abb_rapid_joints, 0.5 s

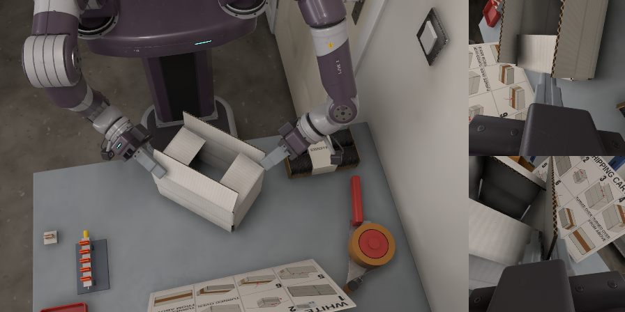R joints 6 48 33 120 -44 -88 -60, 438 -75 179, 73 62 -30, 62 -40 68, 15. L joints 19 21 51 72 -125 -58 -19, 479 170 219, 15 -68 -71, -59 52 -62, 0. Torso joints 791. Base. Camera 895 4 1205, -41 9 -91, 18 98 1
T_ROB_R: MoveAbsJ [6.5,48.1,32.8,120.1,-44.1,-87.6,-60.3], vmax, fine, tool0;
T_ROB_R: g_MoveTo 14.8;
T_ROB_L: MoveAbsJ [19.2,21.2,50.9,71.8,-124.8,-57.9,-18.9], vmax, fine, tool0;
T_ROB_L: g_MoveTo 0.0;
Set_torso [790.5];
Set_base [0.0,0.0,0.0];

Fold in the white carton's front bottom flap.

T_ROB_R: MoveAbsJ [5.5,49.0,33.6,119.2,-42.1,-89.7,-62.3], vmax, fine, tool0;
T_ROB_R: g_MoveTo 7.2;
T_ROB_L: MoveAbsJ [21.3,17.3,49.2,81.6,-118.9,-51.4,8.1], vmax, fine, tool0;
